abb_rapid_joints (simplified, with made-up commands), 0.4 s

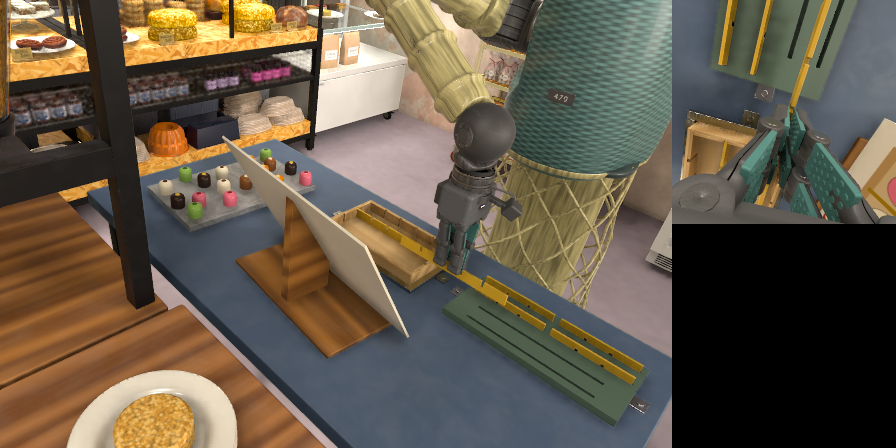R joints 111 18 57 95 -70 -63 -17, 753 34 83, 0 1 -100, 99 -12 0, 3. Torso joints 659. Camera 1456 271 586, -69 -48 -54, -61 78 10
MoveAbsJ [111.0,17.9,56.7,95.1,-70.1,-62.9,-16.6], v10, fine, tool0;
g_MoveTo 3.5;
Set_torso [659.2];

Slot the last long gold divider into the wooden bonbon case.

MoveAbsJ [113.9,27.6,53.4,103.2,-72.6,-62.2,-18.7], v300, fine, tool0;
g_MoveTo 0.0;
